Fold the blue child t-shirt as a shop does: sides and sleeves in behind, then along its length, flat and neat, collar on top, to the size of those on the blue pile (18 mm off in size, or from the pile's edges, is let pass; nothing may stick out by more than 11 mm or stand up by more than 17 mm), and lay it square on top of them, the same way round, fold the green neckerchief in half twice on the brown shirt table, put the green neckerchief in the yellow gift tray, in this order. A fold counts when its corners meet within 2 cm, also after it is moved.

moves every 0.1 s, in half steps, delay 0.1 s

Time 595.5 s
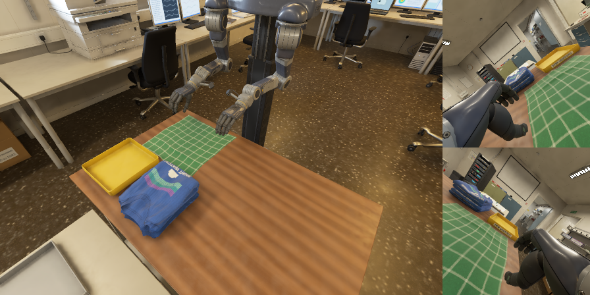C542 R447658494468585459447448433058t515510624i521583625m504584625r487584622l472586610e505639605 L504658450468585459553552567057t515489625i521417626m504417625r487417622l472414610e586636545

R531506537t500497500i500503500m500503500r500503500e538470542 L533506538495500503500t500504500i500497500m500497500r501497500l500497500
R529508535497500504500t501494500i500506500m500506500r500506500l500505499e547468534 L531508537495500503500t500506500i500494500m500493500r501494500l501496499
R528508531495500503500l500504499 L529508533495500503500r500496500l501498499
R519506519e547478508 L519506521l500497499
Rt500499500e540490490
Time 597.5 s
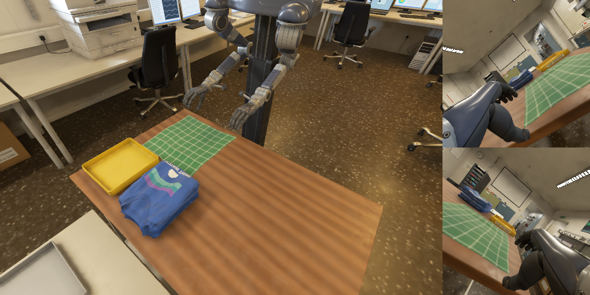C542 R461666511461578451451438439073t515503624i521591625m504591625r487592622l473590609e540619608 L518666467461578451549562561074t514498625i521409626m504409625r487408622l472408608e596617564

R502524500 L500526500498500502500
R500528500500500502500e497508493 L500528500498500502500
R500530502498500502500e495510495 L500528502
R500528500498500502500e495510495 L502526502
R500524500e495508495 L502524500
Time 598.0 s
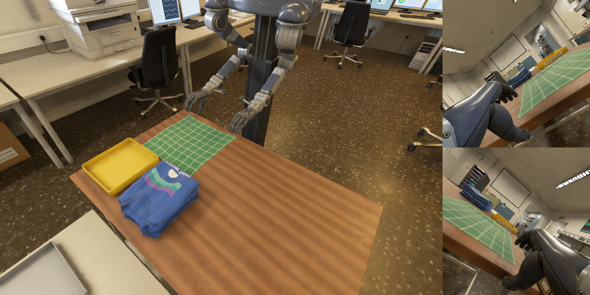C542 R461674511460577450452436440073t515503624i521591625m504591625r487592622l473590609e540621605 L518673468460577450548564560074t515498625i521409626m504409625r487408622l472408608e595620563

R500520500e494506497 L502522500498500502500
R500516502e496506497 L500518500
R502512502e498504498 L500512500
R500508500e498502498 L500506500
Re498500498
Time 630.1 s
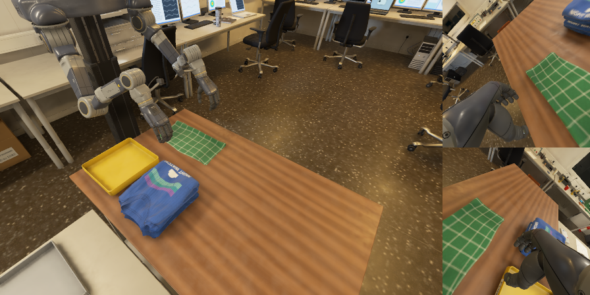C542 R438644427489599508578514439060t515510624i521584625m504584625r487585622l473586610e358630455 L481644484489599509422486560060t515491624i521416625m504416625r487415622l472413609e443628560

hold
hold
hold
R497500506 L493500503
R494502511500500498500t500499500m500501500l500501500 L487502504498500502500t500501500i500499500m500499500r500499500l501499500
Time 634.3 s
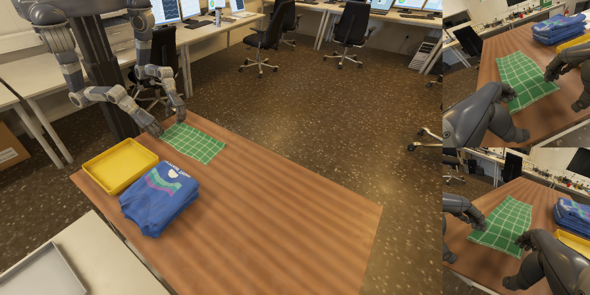C542 R417671468521594526578500438073t515502624i521591625m504591625r487591622l472592608e317645502 L434671492478594473422500562073t515497624i521409625m504409625r487408622l472407608e377644581

R499510504498500502500 L500508502
R499510504 L499508504
R500508502498500502500 L499508504
R500506502 L500506502498500502500
Rr500501500 L500504502
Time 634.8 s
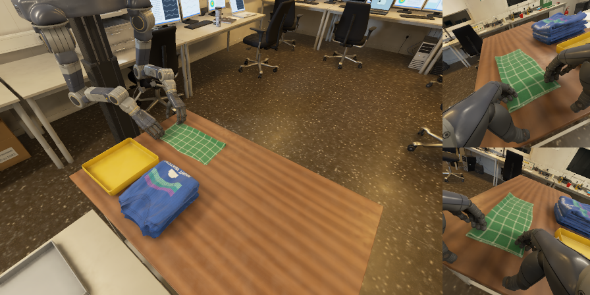C542 R417674469519595524578500438073t515502624i521591625m504591625r487591621l472592608e317645502 L434673493478594472422500562073t515497624i521409625m504409625r488409622l472407608e375644581

R497504504500500500500 L498504502
hold
hold
L496504501e495500495
R495504503 L495504503e491498494
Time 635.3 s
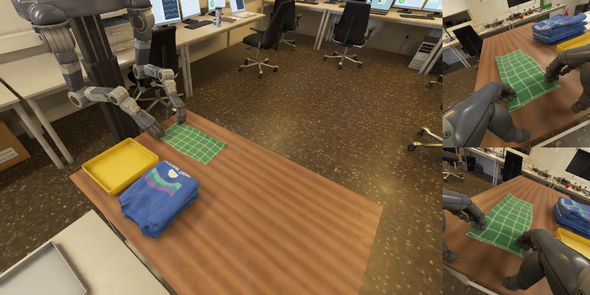C542 R417674469520595523578499438074t515502624i521591625m504591625r487592621l472592608e316645503 L434673493478593471422501562073t515497624i521409625m504409625r488408621l472407608e374644581

R493504505 L493504505
R493504507r500500501 L491504505
R491502509 L491502507r499502500
R488502512 L489502508
R486504512r500496500 L486502510r499504501
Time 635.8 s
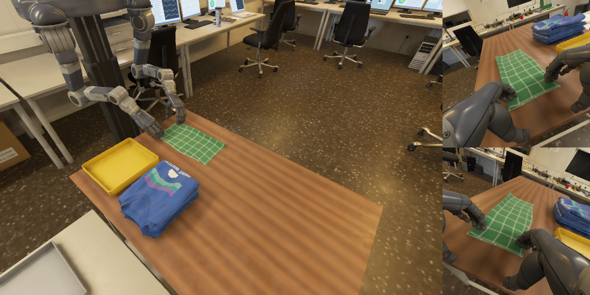C542 R415674470520595523578499438074t515502624i521591625m504591625r488595622l472592608e315645505 L433674494478593471422501562073t514497624i521409625m504409625r488406621l472407608e371643581

R486504512 L486502512r499504501
R486504512r500495500 L486504512
R484504514 L484506512498500498500r499505500
R484504514500500498500r500496501 L482508513495500493500
R481508515493500491500 L479510515490500488500
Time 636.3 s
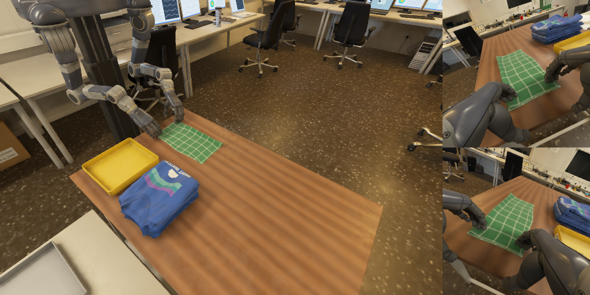C542 R412674473520595523578499438074t515502624i521591625m504591625r488593621l472592608e311643509 L430674496480593470422504562073t514498624i521409625m504409625r487407621l472407608e364640583

R481510517490500488500 L479512515488500486500r499504501
R484508512493500491500r499496500 L486508512493500491500
R493506505 Lr500504501
hold
hold
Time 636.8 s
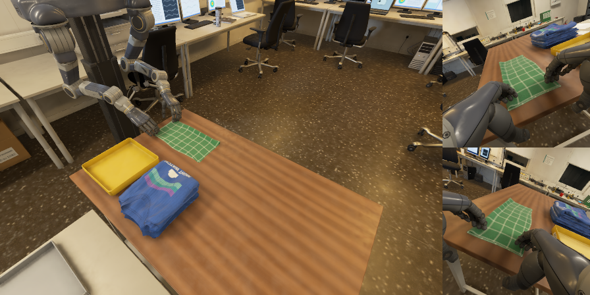C542 R409675475528594518578489438074t515502624i521591625m504591625r488590622l472592608e305640515 L427675498489593464423515562073t514498624i521409625m504409625r487409622l472407608e357635586

R491508509493500493500r499499500 L491508507493500495500
R483512516486500484500 L482512511486500486500
R479514519485502481500 L477514517485500481500
R479514517485502481500 L479514517485500481500
R479514515485500481500r500499501 L481514515485500481500r500502500
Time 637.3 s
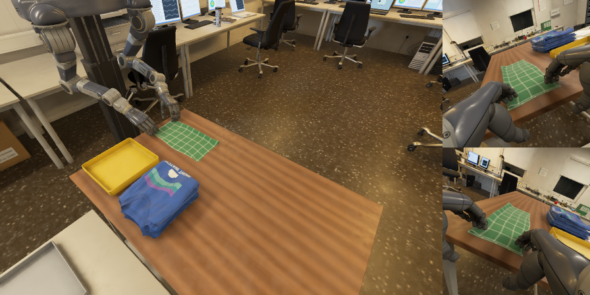C542 R407677477539592508575474440074t515502624i521591625m504591625r487591621l472592608e296633522 L424677500499589455425529560073t514498624i521409625m504409625r487409622l472407608e352630596

R482514513485500479500 L484514514484500483500
R484514514485500479500 L484514514486500484500
R484512514485500481500r500499500 L486512514487500482500r500501499
R484512512484500483500 L486512512486500484500
R484512510486500484500 L486512510486500484500
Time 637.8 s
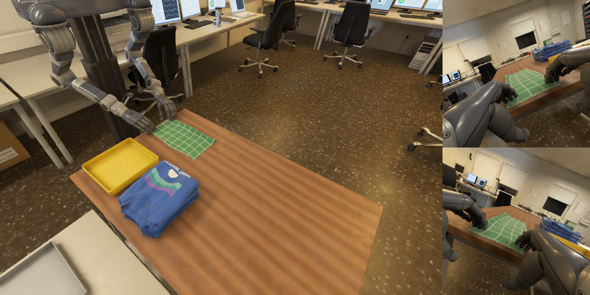C542 R403680480555583495568452446074t515502624i521591625m504591625r487591622l472592608e288627524 L421679503514581443432550554073t514498624i521409625m504409625r487409621l472407608e361627611

R486510510486500484500 L488510510486498484500
R488510510488500484500r500501499 L489508508488500484500
R491508509488500484500 L491508507488500486500r500501501
R491508507490500486500 L491508507490500488500r500500501
R493508507490500488500 L493506507492500489500
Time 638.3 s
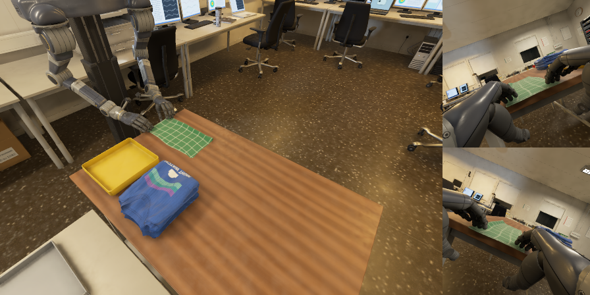C542 R400681482566574487561437452074t515502624i521591625m504591625r487591621l472592608e286626523 L418681505524572435440564548073t514498624i521409625m504409625r487409621l472407608e367628616

R493506507491500491500 L493506505491500491500
R493504505493500491500 L493504503493500493500
R495504503495500493500 L493504503495500493500r500500499
R498502502497500495500 L496504501497500495500
R498502500498500498500e499502492 Lr500499500
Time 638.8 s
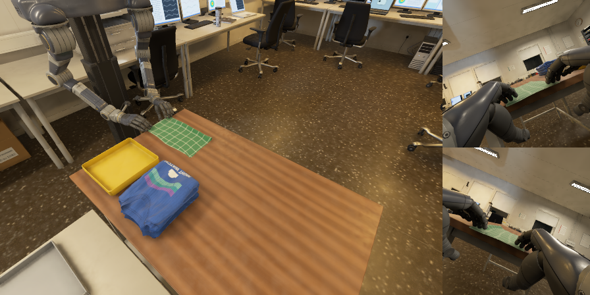C542 R399683483573566481554428457074t515502624i521591625m504591625r487592621l472592608e286627522 L417683506531564430446573543073t514498624i521409625m504409625r487409621l472407608e370629616

Re497502491 L500500500498500500500
R500500500
hold
hold
hold
hold
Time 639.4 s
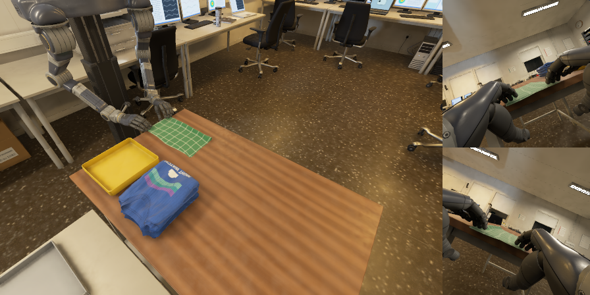C542 R399683484573565481553427457074t515502624i521591625m504591625r487592621l472592608e286627521 L417683506531563429447573542073t514498624i521409625m504409625r487408622l472407608e370629616

hold
R502502498 L502502498
hold
L500500500
R500500500
Lm501500500
hold
R500498500 L500498500
R502496498 L500496498
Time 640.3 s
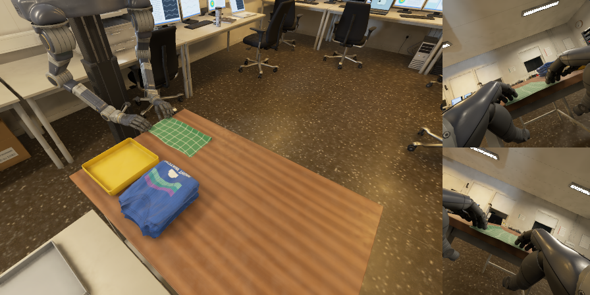C542 R399683483573565481553427457074t515502624i521591625m504591625r487592621l472592608e286627521 L417683506531563429447573542073t514498624i521409625m504409625r487408622l472407608e370629616

R505496497 L502496498
R505496497 L502496498
R505500497 L502500498
R505504497 L500504500
R503506496 L500506500
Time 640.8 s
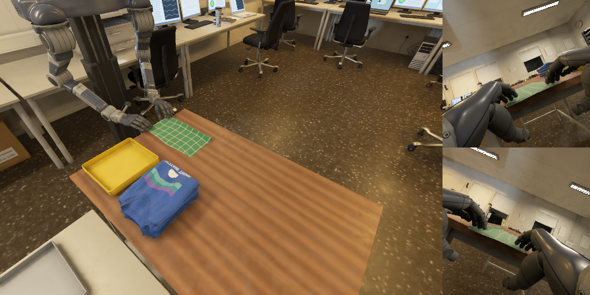C542 R400683483573565481553427457074t515502624i521591625m504591625r487592621l472592608e287628521 L417682506531563429446573542073t514498624i521409625m505409625r487408622l472407608e370629616

R503504496 L500504498
L500502498
R500502500 L500502500m499500500r500501500
R498502502
R498502502500500500500
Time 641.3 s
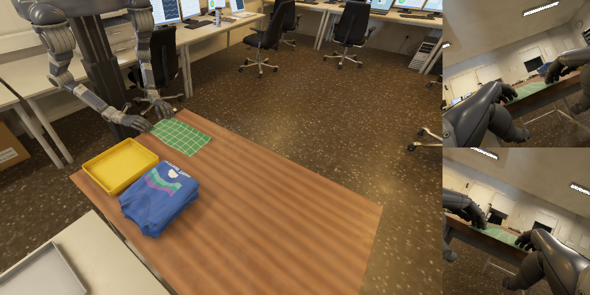C542 R400683482574565481553427457074t515502624i521591625m504592625r487592621l472592608e287628521 L417683506531563429447573542073t514498624i521409625m504409625r487407622l472407608e371629615

R495502503 L498502502
R495500505 Lr500502500
R495500505m500498500 L497502504
R495500503 L497500504m500501500
R495500503 L498500502r500503500
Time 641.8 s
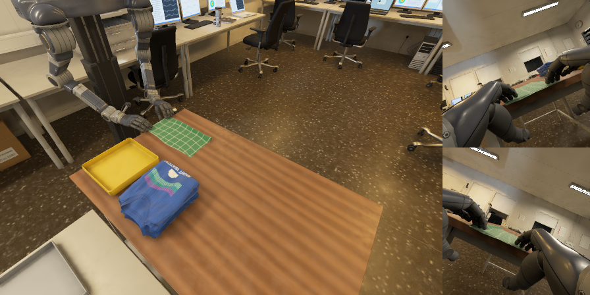C542 R399683483574565481553427457075t515502624i521591625m504593625r487592621l472592608e287627521 L417683506531563429447573542074t514498624i521409625m504408625r487407621l472407608e370629616

Rt500502500i500498500m500496500r500497500l500499501 Lt501498500i500502500m500503500r500504500l500502501
R500500500498500498500t500504500m500499500r500495500l500496501 L500500498500500498500t501495500m500501500r500507500l500505501
R502498498t500503500i500497500m500497500l500497501 L502498498498500498500t500497500i500503500m500503500r500504500l500504501
R503496496496500497500t500503500i500497500m500495500r500499501 L503498496496500497500t500497500m500501500r500507500l500504500
R503496496497500495500t500505500i500495500l500497500 L503498496497500495500t500492500i500505500m500503500r500507500l500503500
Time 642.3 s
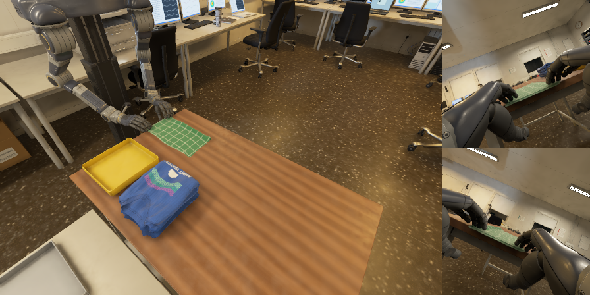C542 R399683483575563480552425459068t515506624i521588625m504590625r487588621l472589609e287627521 L417683506532562428448575541068t515494624i521412625m504410625r487411621l472412609e371629616

R505496497497500495500t500504500m500495500 L503496496497500495500t500496500m500505500r500505500l500501500
R505496497497500495500t500502500i500499500m500499500l500496500 L503498496496500497500t500496500i500505500r500505500l500502500
R502496498497500495500t500508500i500496500m500497500l500496500 L505498497496500497500m500505500
R502498498497500495500t500504500i500495500m500495500r500493500l500496500 L504496499497500495500t500496500i500505500m500505500r500505500l500504500
R505498497t500504500i500495500r500490500 L504496499497500495500m500505500r500505500l500503500
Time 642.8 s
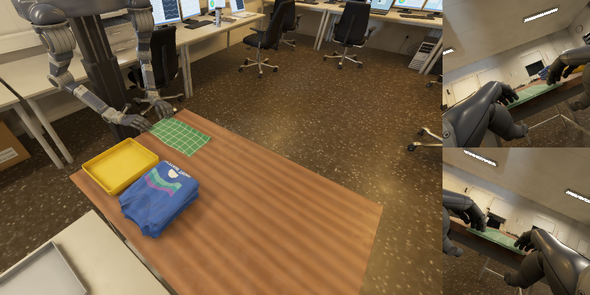C542 R400682482577559478549422461054t515514624i521582625m504584625r487587622l472582609e288629520 L418682505535558427451578539055t515488624i521419625m504417625r488417621l472416609e372630615

R505496497497500495500t500503500i500495500m500495500r500490500l500496500 L503496496497500495500t500498500i500501500m500501500r500506500l500505500
R503496496497500495500t500504500i500496500m500495500l500497500 L503498496t500492499i500504499m500502499r500506500l500505500
R502498498497500495500t500502500i500498500m500499500r500495500l500496500 L502498498496500497500t500496500i500505500m500505500l500505500
R502498498t500508499i500495499m500497499r500495500l500496500 L502498498497500495500t500496500i500505500
R502496498496500497500t500504500i500495500m500495500r500495500l500495500 L503498496497500495500t500497500i500504500m500504500r500505500l500504500
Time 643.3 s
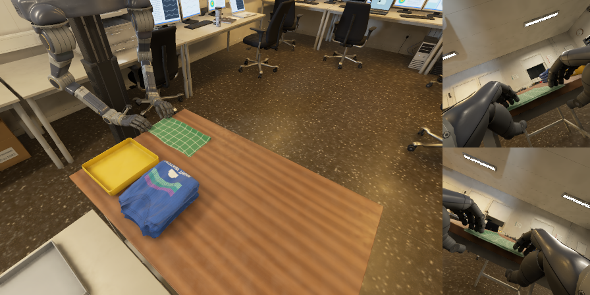C542 R401681482579556476546419463044t515518624i521576625m504578625r487575622l472577609e289630519 L419681505537555425454581537042t515481624i521425625m504423625r488424621l472424609e373632614

R503496496497500495500t500504500l500497500 L503496496496500497500i500503500m500505500
R503496496497500495500t500503500i500496500m500496500r500496499l500496500 L502496498496500497500i500501500m500501500r500505500l500504500
R502496498497500495500t500504500m500495500 L502496498497500495500t500493499i500504500m500502500r500505500l500504500
R502498498497500495500t500502500m500499500r500495500l500496500 L502496498497500495500t500497500i500504500m500505500r500505500l500504500
R502498498t500507499i500496500m500498500r500496500l500496500 L504496499497500495500t500497500i500504500m500505500r500504500
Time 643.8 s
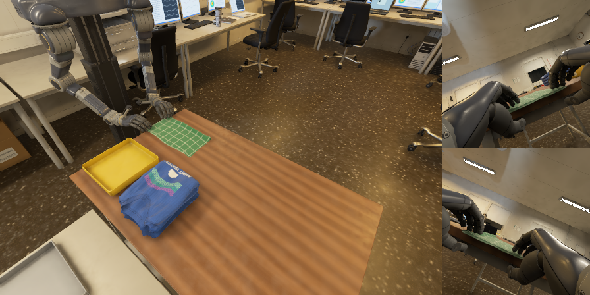C542 R402680481582552474542416466031t515524624i521570625m504571625r487569621l472571609e290631519 L420680504539551423457584534031t515475624i521430625m504428625r488431621l472430609e374632613

R502496498496500497500t500504500m500495500r500496500l500496500 L502498498t500498501i500504500m500505500r500504500l500503500
Ri500496500 L502496498i500504500m500505500
R500496500500500500500t500502500i500496500m500495500r500497500l500497500 Lt500497500i500504500m500505500r500504500l500504500
R500496498t499500500i500500501m499500500r500496500l500496500 L500496498t500499500i499500500m500501500r500504500l501504500
R500494498t500505499i500498500m500499500r500496500l501496500 L500496498t500494499i500502500m500501500r500505500l501505500
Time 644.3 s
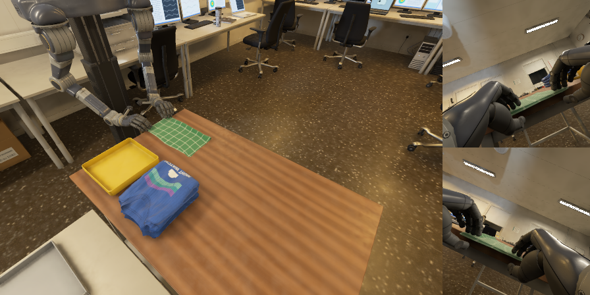C542 R402679480582551474542415467021t515529624i521564625m504566625r487564621l472566609e290631518 L421679503539550423458585533022t516472624i521436625m504435625r488436622l472434609e374633612

R502494500502500500500t500503500i500497500m500496500r500498500l501498500 L500496500t499497500i500503500m500503500r500502500l500502500
R500496500i500495500m500495500r500498500l500498500 L500496500502500502500t500499500i500501500m500501500r500503500l500502500
R500496500t500502501i500496500m500495500 L500496500t500494498i500503499m500503499r500504500l500503500
R500496498500500502500t500503501i500496500m500495500r500497500l500497500 L502494500t500496500i500505500m500505500
R502496498t500504500 L502494498i500504500
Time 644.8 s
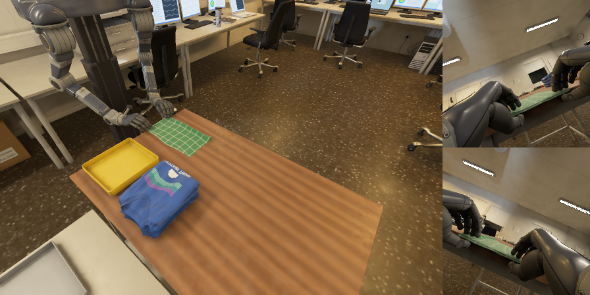C542 R403678480582552474542416466012t515533625i521559626m504560625r487560621l472562609e290631519 L421677503539551423458584534011t515466623i521439625m504439625r487441622l472439609e374632613

R502494498502500502500t500504499i500497499m500498499r500494500l500495500 Li500503500m500504500r500503500l500502500
R500494500t501510497i500493498m500497499r500493500l500493500 L500496498502500502500t500497500i500503500m500503500
R500496500t501515495i500490497m500496498 L500494498t500497499i500502499m500501499r500505500l500505500
R502496498t501514495m500496499 L500494500t501491497i500505498m500503499
R502494498t499495501i500502501m500497501r500495500l500495500 L502494500t501485495i500507498m500504499r500504500l500504500
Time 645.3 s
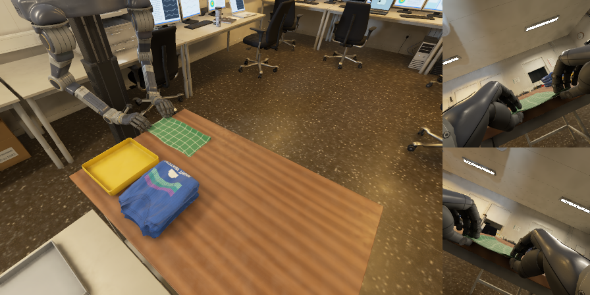C542 R403677480581553475543417465000t516540623i521555625m504556624r487553622l472554609e289630519 L421676503538552424457583535004t515463623i521444624m504443625r487445622l472443609e373632613

Rm500497501r500495500l500495500 Li500506498m500504499
Rm500496500
Rm500495500r501499500 Lt501490496i499507498m500503499l500501500
Ri500501500m500495500 Lt501490496r500501499
Rm500495500
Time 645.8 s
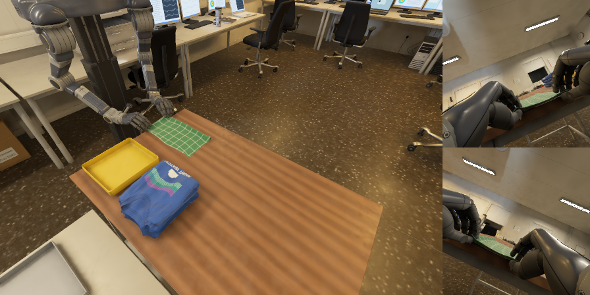C542 R403676480581553475543417466003t515535624i521557626m504550626r488549622l472549609e289630519 L421676503538552424457583535000t515458622i521445625m504445625r487448622l472446609e373632614

Rt501506499i500496499m500499499r500498499l500501500 Lt502489496i500508497m501504499r500501500l500501500
Rt501509498i499494498m500499498 Lr500501500
Rt501510497i499494498m501498498
Rt500506498i500497499l500499500 Lt501488496i499508497m500504498r500501500
hold
Li499509497l500501500
